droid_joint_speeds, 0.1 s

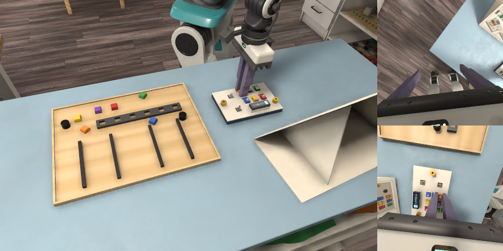R joints 107 -5 131 128 101 49 16, 252 -432 31, 0 0 -100, -68 73 0, 14. L joints 99 12 -87 88 99 -95 77, 441 -1 233, 0 0 -100, 0 -100 0, 128. Torso joints 389. Base. Camera 342 -1037 552, -25 60 -76, 91 41 3

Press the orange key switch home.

[-0.02, 0.02, 0.00, -0.03, -0.01, 0.00, 0.02, 0.94, 0.00, -0.02, -0.01, -0.03, 0.00, 0.00, -0.01, 0.00, 0.002, 0.000, 0.000, 0.00]
